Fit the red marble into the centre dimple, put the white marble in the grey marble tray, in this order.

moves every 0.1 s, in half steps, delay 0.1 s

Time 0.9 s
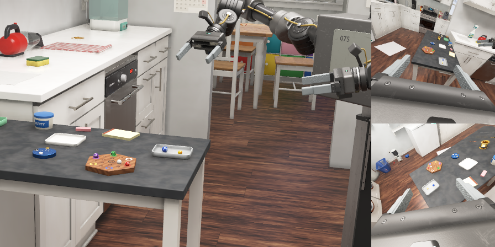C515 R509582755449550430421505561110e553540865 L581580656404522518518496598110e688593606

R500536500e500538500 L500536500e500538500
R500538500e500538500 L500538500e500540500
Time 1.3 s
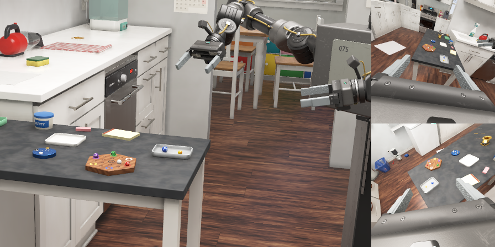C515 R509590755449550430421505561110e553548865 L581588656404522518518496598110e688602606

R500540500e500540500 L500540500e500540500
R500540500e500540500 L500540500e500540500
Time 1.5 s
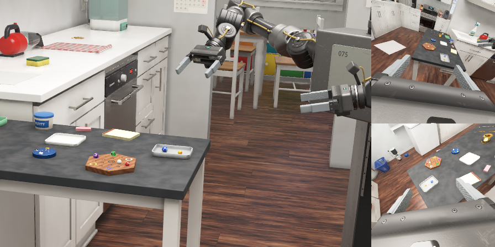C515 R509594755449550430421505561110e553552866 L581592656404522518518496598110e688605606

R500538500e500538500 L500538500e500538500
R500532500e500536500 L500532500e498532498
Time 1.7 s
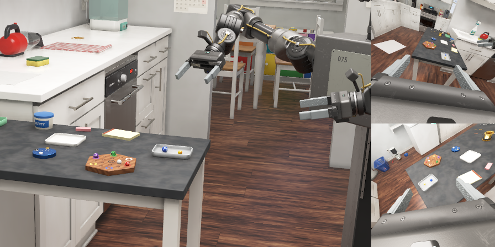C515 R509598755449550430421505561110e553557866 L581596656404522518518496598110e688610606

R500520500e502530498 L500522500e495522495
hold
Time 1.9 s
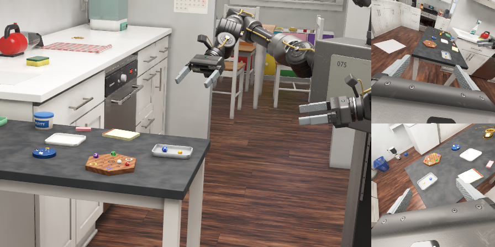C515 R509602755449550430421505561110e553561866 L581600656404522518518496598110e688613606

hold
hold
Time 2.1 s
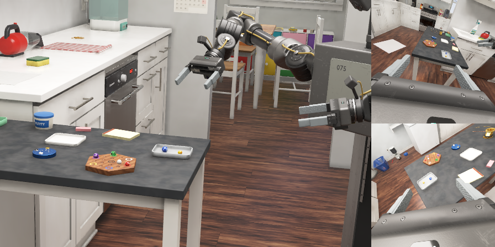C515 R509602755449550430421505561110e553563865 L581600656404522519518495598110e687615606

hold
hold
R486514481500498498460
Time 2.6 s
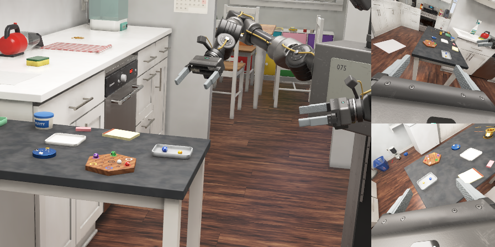C515 R508602754450550430420505560110e551564864 L581600656404522518518496598110e687614606

R454532439504490493460e406648423
R457528434508492490460e399656387 L500500500
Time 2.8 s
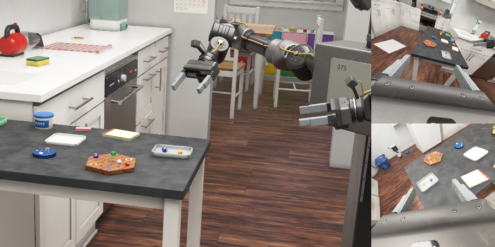C515 R503606748454552428418506557085e542574859 L581600656404522518518496598110e687614606

R463518425513490488460e405614353
R469510414519490488463e414556347
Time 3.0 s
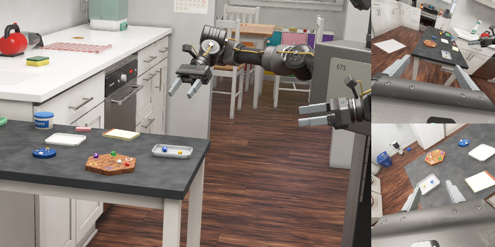C515 R498609741458555428417508555056e532591849 L580600656404523518518496598110e687614606

R476504413523492489500e430496356
R479496416525494489500e446448378
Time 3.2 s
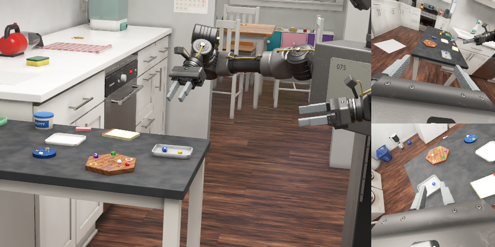C515 R495611732464561430415509552027e523598833 L581600656404523518518496598110e687614606

R478496413526496491500e457418385
R471500408526498491500e470410383 Le498502500
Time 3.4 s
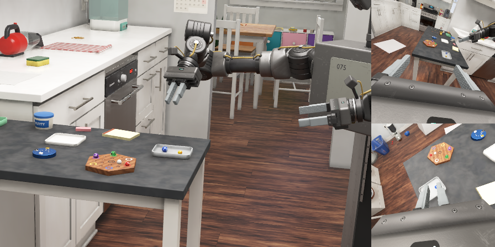C515 R493611723469569434414509550019e517594819 L581600656404522518518496598110e688614606

R463506404526502493500e481418379
R459516405522504494500e492426382
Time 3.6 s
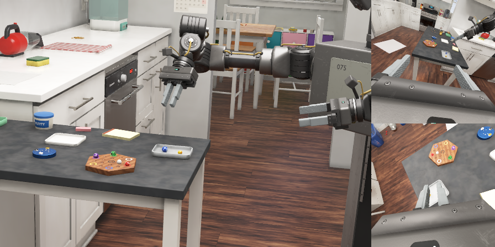C515 R490611713472576441413507549019e514585807 L581600656404522518518496598110e687614606

R454526408517504497500e502438386
R449534413515504499500e510448394
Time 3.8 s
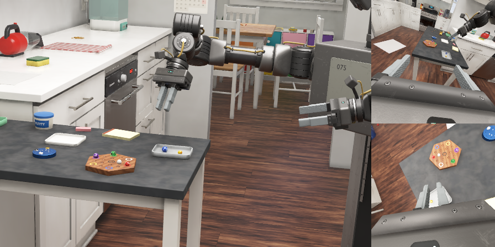C515 R486613703474581448414505551019e513577794 L581600656404522518518496598110e687614606

R446542417510506500500e515466391
R446550419508506502500
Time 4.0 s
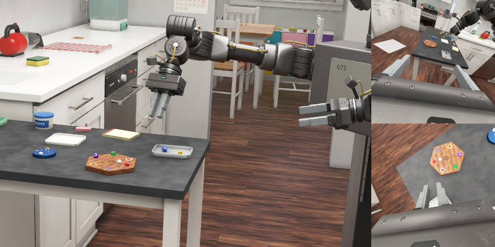C515 R481616694475584453414503552019e514571782 L581600656404522518518496598110e687614606

R449556430506504501500
R454558439503504503500
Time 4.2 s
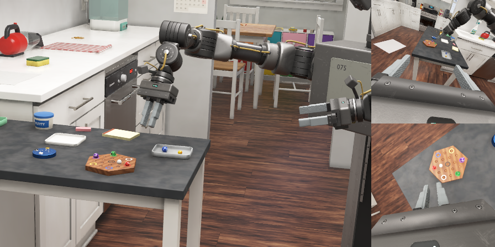C515 R475621685474586456415501553019e516570770 L581600656404522518518496598110e687614606

R466550458
R480534477500502502500
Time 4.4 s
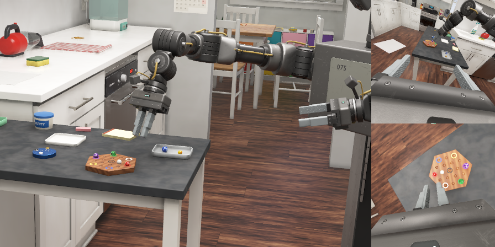C515 R470627678474587458416501554019e519572759 L581600656404522518518496598110e687614606

R487516493
R494506499
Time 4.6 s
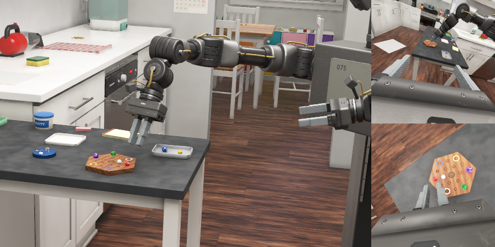C515 R468631675473587458416500554019e520574755 L581600656404522518518495598110e687614606

hold
hold
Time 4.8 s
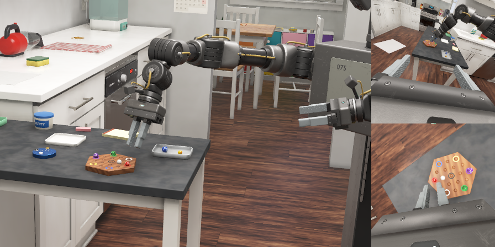C515 R468632675473587458416500555019e520574754 L581600656404522518518496598110e687614606

hold
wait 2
R493514492
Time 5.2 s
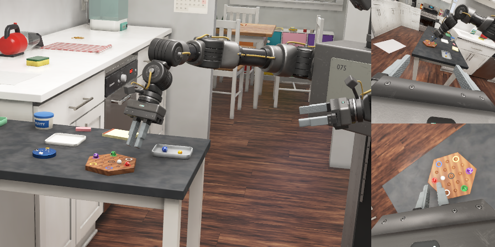C515 R468632675473587458416500555019e520574754 L581600656404522518518496598110e687614606

R487530485
R484540480
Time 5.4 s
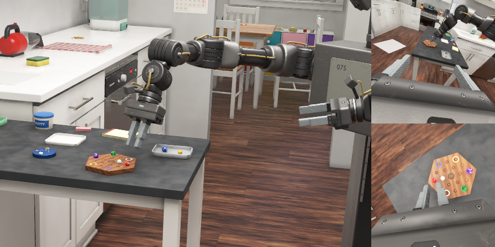C515 R468632674473587458416500555019e521575753 L581600656404522518518496598110e687614606

R484540478
R489534483
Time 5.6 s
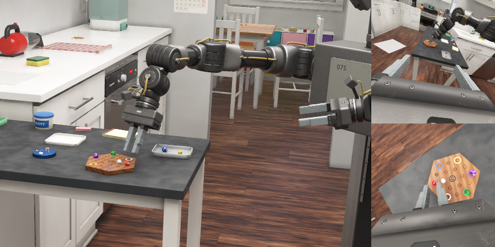C515 R465637672473587458416500555019e523577749 L581600656404522518518496598110e687614606

R492522488
R495514493
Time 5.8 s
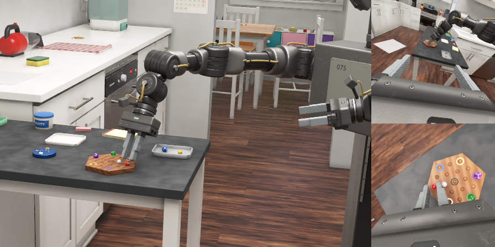C515 R464641670473587458416500555019e525579744 L581600656404522518518496598110e687614606

R497510495
R498506498
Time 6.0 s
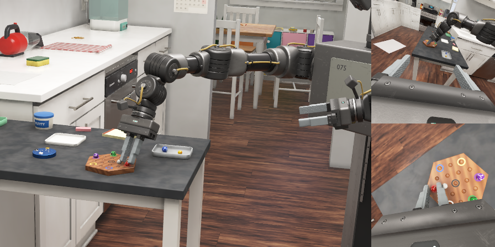C515 R464643669473587458416500555019e526580741 L581600656404522518518496598110e687614606

hold
hold
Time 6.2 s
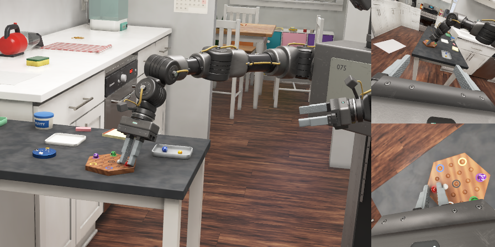C515 R463644669473587458416500555019e527581740 L581600656404522518518496598110e687614606

R500498500500500500490
hold
hold
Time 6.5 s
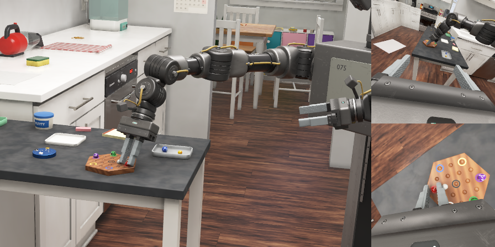C515 R463643669473587458416500555019e527581740 L581600656404522518518496598110e687614606

R500500500
hold
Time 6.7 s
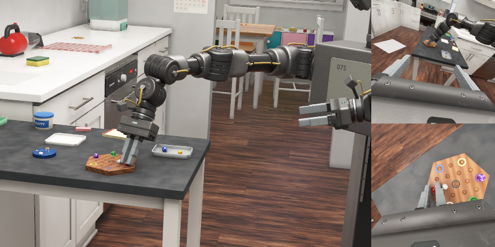C515 R463643669473587458416500555013e527581740 L581600656404522518518496598110e687614606

hold
R500482502
R495464503
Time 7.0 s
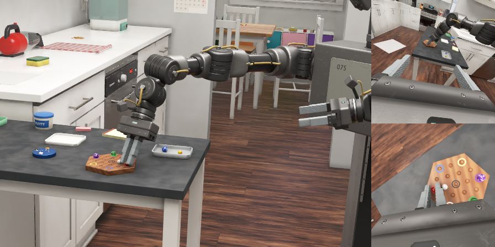C515 R463643669473587458416500555013e527581740 L581600656404522518518496598110e687614606

R481466512
R468478518
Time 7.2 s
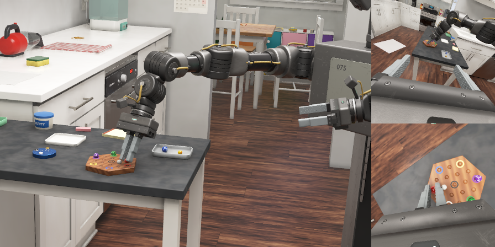C515 R463640669473587458416500555013e528578739 L581600656404522518518496598110e687614606

R455484521500500502500
R449496526
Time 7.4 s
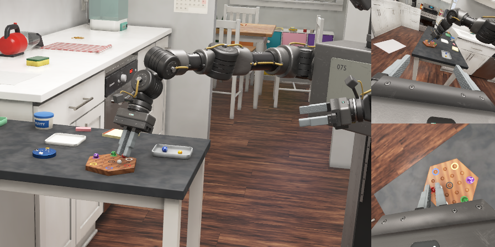C515 R460637671473587458416500555013e531578735 L581600656404522518518496598110e687614606

R458508526
R476514517500500500500
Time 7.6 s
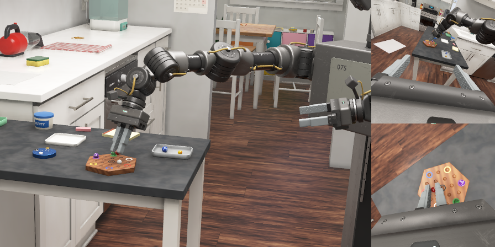C515 R455636674472587458416500555013e530579735 L581600656404522518518495598110e687614606

R491512506
hold
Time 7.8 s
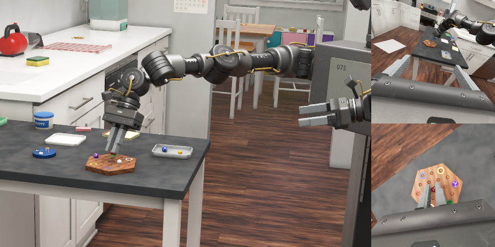C515 R452638676473587458416500555013e530581736 L581600656404522518518496598110e687614606

hold
hold
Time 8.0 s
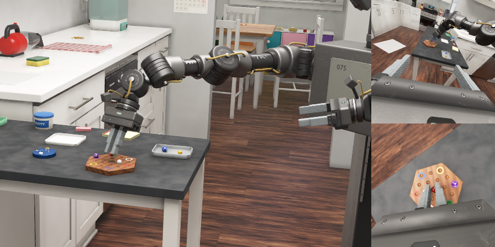C515 R451639676473587458416500555013e529581736 L581600656404522518518496598110e687614606

hold
hold
R500514500
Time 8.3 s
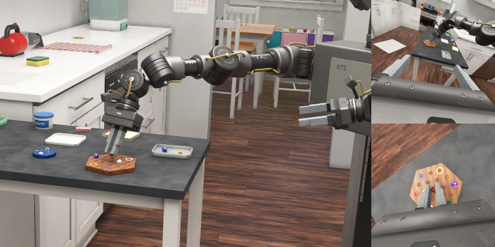C515 R451639676472587458416500555013e529581736 L581600656404522518518496598110e687614606

R500526502
R498524502
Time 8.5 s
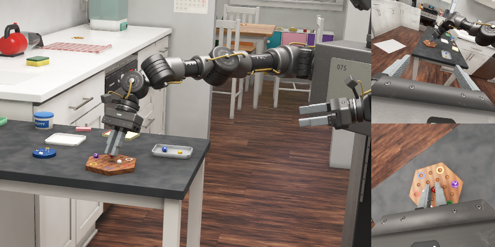C515 R451641676473587458416500555013e529582736 L581600656404522518518496598110e687614606

R498514500500500500510
R500506500500500500506
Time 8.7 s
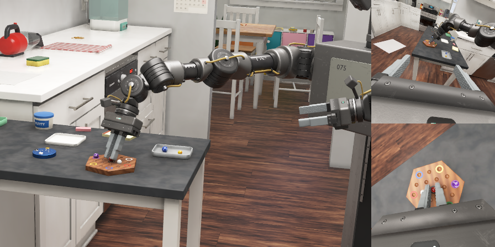C515 R451643676472587458416500555013e529584737 L581600656404522518518496598110e687614606

R502502500
hold
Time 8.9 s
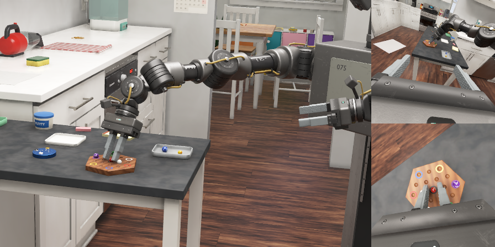C515 R451643676472587458416500555019e529584737 L581600656404522518518496598110e687614606

hold
hold
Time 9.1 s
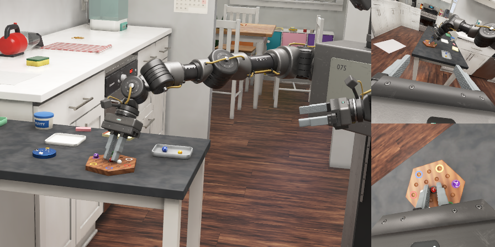C515 R451643676473587458416500555019e529584737 L581600656404522518518496598110e687614606

R500480500
R504464499e494466509
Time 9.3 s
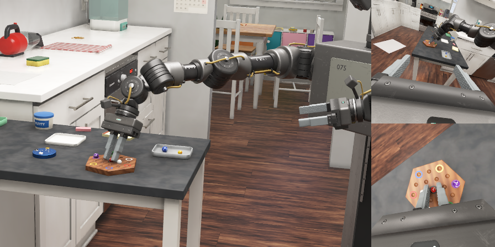C515 R451643676473587458416500555019e529584737 L581600656404522518518496598110e687614606

R523470499e481446533
R541484499
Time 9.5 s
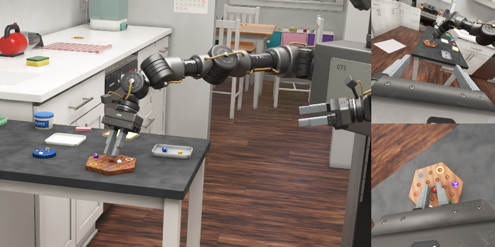C515 R452639676472586458416500555019e529581737 L581600656404522518518496598110e687614606

R540490496
R525496497
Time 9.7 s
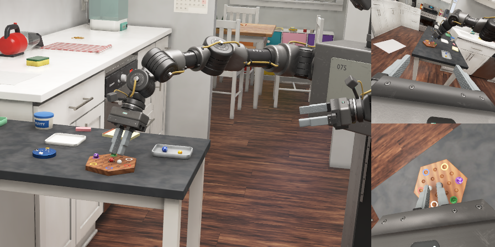C515 R457638675472586458416500555019e526575743 L581600656404522519518496598110e687614606

R513500497
hold
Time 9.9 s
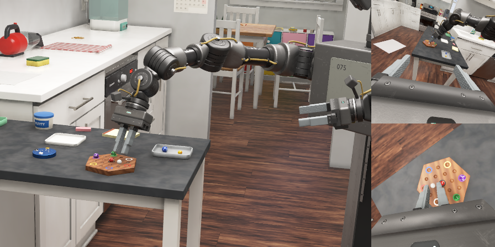C515 R459638675472586458416500555019e524573747 L581600656404522518518496598110e687615606

hold
hold
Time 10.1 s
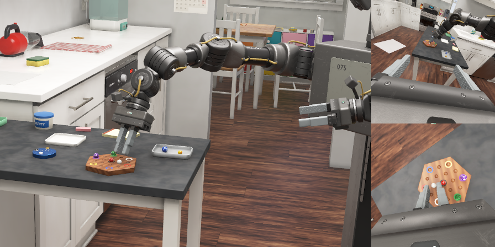C515 R459638675472587458416500555019e524573747 L581600656404522518518495598110e687614606

hold
hold
R497512495
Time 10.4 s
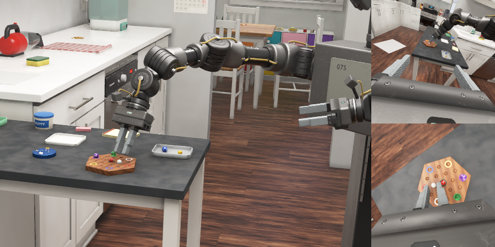C515 R459638675472587458416500555019e524573747 L581600656404522518518496598110e687614606

R496522491
R494526491
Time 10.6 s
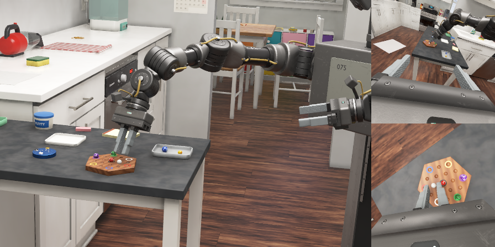C515 R459638675472587458416500555019e524574746 L581600656404522518518496598110e687614606

R494518491
R497512493
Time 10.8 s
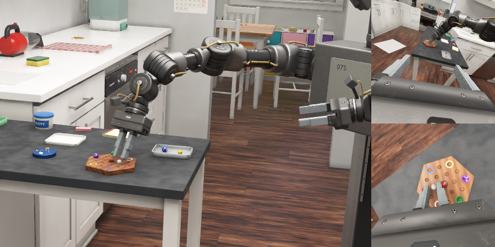C515 R458641673473587458416500555019e525576744 L581600656404522518518496598110e687614606

R499508496
R498504498
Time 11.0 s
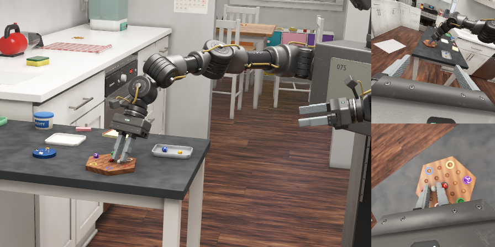C515 R458643673473587458416500555019e526578741 L581600656404522518518496598110e687614606

hold
hold
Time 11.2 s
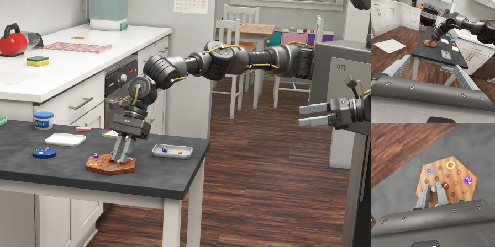C515 R457643672473587458416500555019e527579741 L581600656404522518518496598110e687614606

R500498502500500500491
hold
R500500500
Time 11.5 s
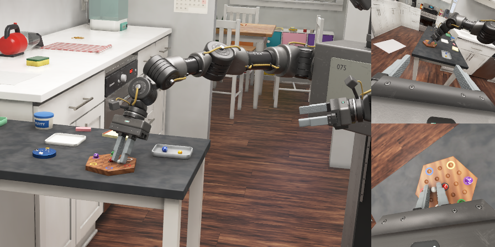C515 R457643672473587458416500555019e527579741 L581600656404522518518496598110e687614606

hold
hold
